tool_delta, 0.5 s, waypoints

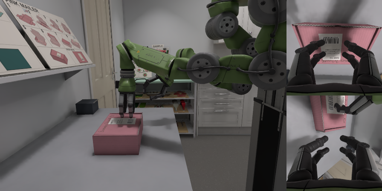R 20 187 868, -72 69 -4, -69 -72 4, 30, tips 18 -23 147, 18 23 147, -18 23 147, -18 -23 146. L -76 233 733, -5 100 0, -6 0 -100, 48, tips 19 32 147, 18 -32 147, -18 -32 146, -18 31 147. Base. Camera 1215, -1 22 98, 100 4 0

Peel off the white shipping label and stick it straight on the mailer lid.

R501500499500500500501t500500500i500500500m500500501r500500501 L484610468500488500502t500501500i500498500m500498500r500502500 B500500500
